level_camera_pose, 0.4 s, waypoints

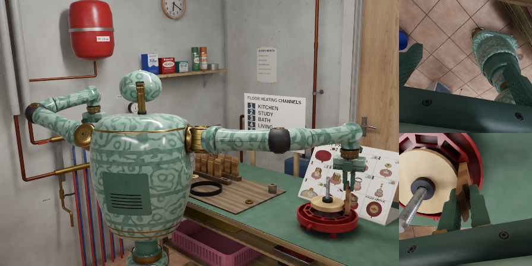R 550 539 1397, 2 100 -1, 87 -2 -50, 13. L -537 419 1914, 0 100 0, 98 0 -22, 110. Base. Camera 714, -1 21 98, 100 3 0
R637635599502600499587498450013 L366605728500600500598500478110 B500500500

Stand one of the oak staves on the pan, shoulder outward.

R637636599502600500587498451000
